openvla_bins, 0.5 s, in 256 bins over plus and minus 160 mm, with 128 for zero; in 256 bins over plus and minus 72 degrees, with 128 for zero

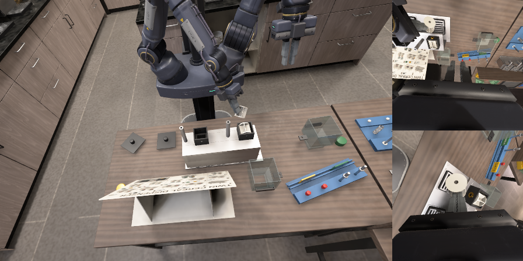R 172 -87 814, 45 75 48, 51 22 -83, 1. L 298 -226 623, 14 80 59, 99 -12 -7, 12. Base. Camera 832, -13 -55 -83

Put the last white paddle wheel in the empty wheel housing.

49 143 79 94 68 123 1 128 128 128 128 128 128 28 128 128 128
